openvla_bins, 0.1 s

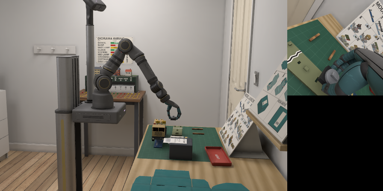R 184 134 1977, -1 99 17, 99 3 -12, 30, tips 13 17 104, 18 60 106, 3 60 106. Base. Camera 566, 1 -99 -17

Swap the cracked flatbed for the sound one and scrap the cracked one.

115 131 114 128 127 128 46 128 128 128 128 128 128 128 128 128 128 128 128
